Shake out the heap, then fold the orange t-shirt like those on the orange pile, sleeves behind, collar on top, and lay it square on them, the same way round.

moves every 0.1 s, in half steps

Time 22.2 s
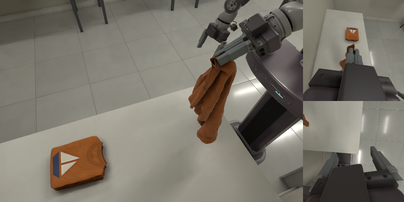C555 R568661436471594481443500582094e632556446 L543589345420558486483500598004e659553356

L500496500
hold
hold
hold
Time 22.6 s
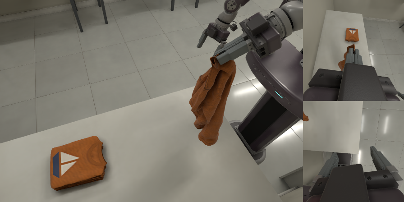C555 R568661436471594481443500582094e632556446 L543588345419558486483500598004e659553356

hold
hold
hold
hold
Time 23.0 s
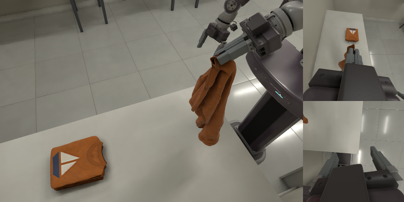C555 R568661436471594481443500582094e632556446 L543588345419558486483500598004e659553356

hold
hold
hold
hold
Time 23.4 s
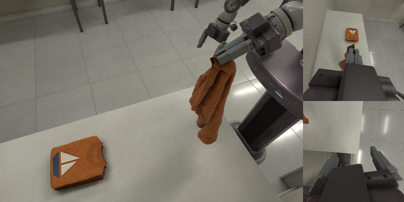C555 R568661436471594481443500582094e632556446 L543588345419558486483500598004e659553356

hold
hold
hold
hold
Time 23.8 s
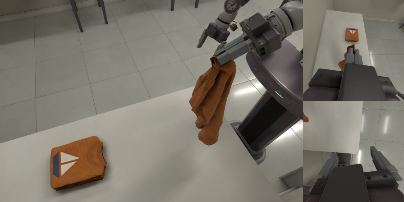C555 R568661436471594481443500582094e632556446 L543588345419558486483500598004e659553356

hold
hold
hold
hold
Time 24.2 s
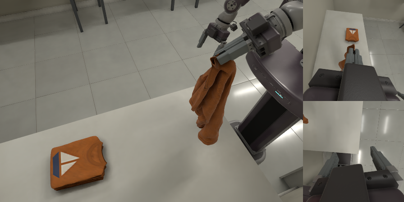C555 R568661436471594481443500582094e632556446 L543588345419558486483500598004e659553356

hold
L513580471500502500500
L524662443
L524640446
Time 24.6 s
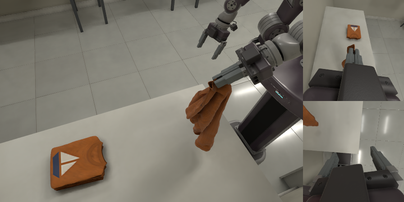C555 R568661436471594481443500582094e632556446 L546610338419557487484500599004e658554355

L514562472
L498470514
L486388555
L479342575
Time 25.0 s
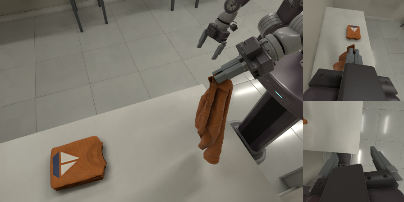C555 R568661436471594481443500582094e632556446 L544598343420558486483500599004e659553355

L481358569
L489424536
L500502497
L513582458
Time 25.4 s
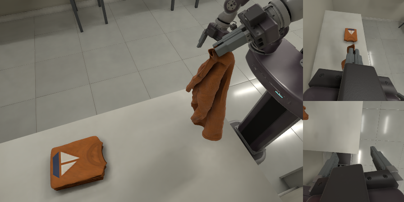C555 R568661436471594481443500582094e632556446 L542588348419558486483500599004e658553357

L523630435
L529644432
L523608451
L510544477
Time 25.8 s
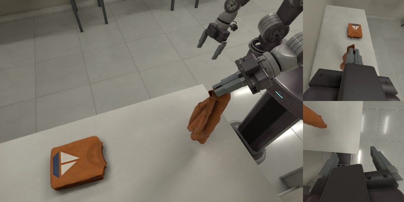C555 R568661436471594481443500582094e632556446 L547614336419557487483500599004e657554354

L497466516
L483386555
L477342573
L482356568
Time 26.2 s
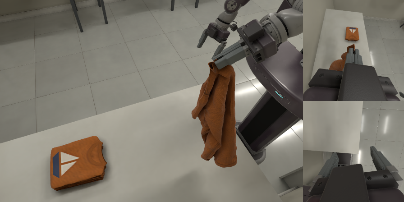C555 R568661436471594481443500582094e632556446 L543589347420558486483500599004e659553356

L492424536
L497500503
L507580474
L515630460
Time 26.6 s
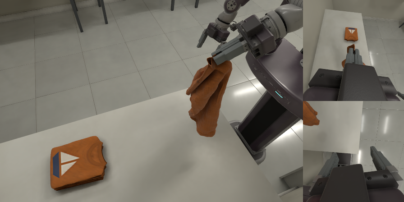C555 R568661436471594481443500582094e632556446 L542595347419557486483500599004e658553356

L517648454e487504494
L516622464e478508494
L510568482e486506495
L505518497e496502499
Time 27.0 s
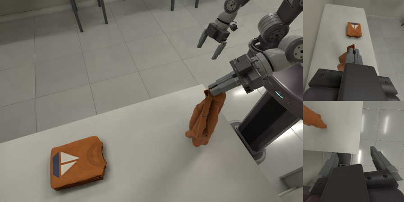C555 R568661436471594481443500582094e632556446 L545616340419557487484500599004e655555355

hold
hold
hold
hold
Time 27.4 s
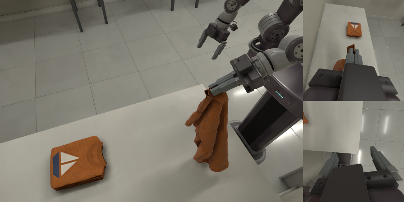C555 R568661436471594481443500582094e632556446 L545616341419558487483500599004e655555355

hold
hold
hold
hold
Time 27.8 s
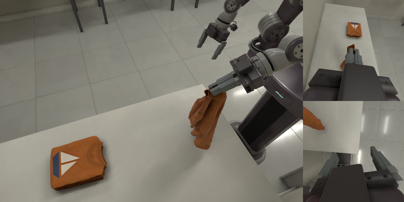C555 R568661436471594481443500582094e632556446 L545616341419558487483500599004e655555355

hold
hold
hold
hold
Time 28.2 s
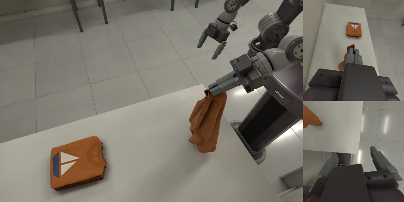C555 R568661436471594481443500582094e632556446 L545616341419558487483500599004e655555355

hold
hold
hold
hold
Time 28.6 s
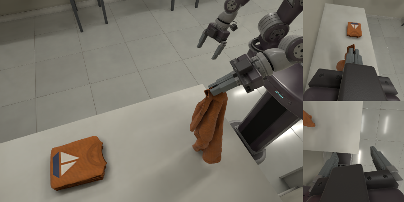C555 R568661436471594481443500582094e632556446 L545616341419558487483500599004e655555355

hold
hold
hold
hold
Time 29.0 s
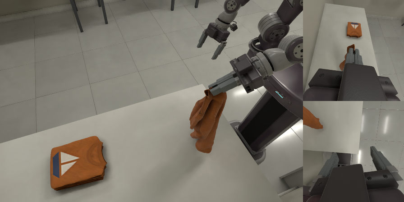C555 R568661436471594481443500582094e632556446 L545616341419558487483500599004e655555355

hold
hold
hold
hold
